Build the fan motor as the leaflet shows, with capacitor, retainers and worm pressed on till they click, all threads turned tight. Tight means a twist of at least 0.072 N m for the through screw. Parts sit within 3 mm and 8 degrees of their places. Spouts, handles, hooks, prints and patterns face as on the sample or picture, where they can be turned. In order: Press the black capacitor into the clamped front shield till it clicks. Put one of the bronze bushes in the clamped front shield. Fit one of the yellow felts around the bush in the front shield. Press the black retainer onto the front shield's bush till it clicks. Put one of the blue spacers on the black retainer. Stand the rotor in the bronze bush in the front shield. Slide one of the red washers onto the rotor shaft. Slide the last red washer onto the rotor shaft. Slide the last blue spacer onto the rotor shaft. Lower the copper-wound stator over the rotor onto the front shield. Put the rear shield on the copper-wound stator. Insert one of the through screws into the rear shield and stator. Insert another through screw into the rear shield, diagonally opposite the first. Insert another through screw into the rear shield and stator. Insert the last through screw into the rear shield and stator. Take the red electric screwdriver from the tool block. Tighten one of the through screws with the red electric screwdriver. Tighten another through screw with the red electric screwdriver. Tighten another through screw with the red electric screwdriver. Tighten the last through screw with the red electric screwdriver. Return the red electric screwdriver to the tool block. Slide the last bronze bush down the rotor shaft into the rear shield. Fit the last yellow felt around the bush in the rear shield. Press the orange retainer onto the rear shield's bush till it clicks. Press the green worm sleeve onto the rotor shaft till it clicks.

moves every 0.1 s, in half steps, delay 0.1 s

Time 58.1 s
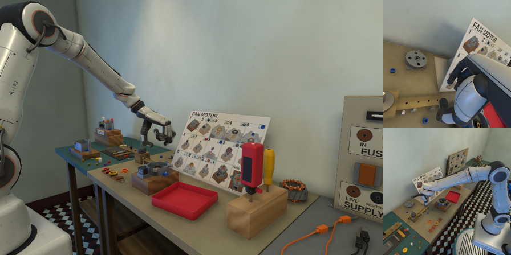C509 R459561499503600499597498522024t524533656i524595657m509562606r486557594l470556584e397457397

R491500567503488499500i501495500
R491502567503488499500t500503500i500496500
R493502566503488499500t500501500i500497500
R494508564503488499500t500502500
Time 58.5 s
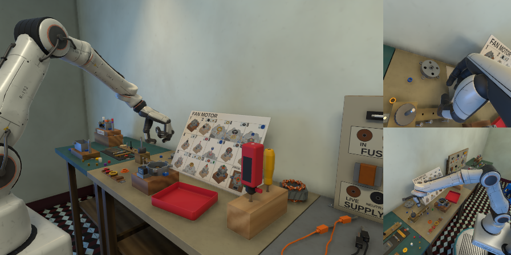C509 R457562515503600499595497531011t524542655i525588657m509561605r486557594l470556584e398462407

R494516564502488501500t500503500
R494526560502490501500t500500499
R495536551503490499500t500503499i501495498m500500498r500500499l501500499
R496544537503490499500t500502500i500499500m500501500r499500500l501500500
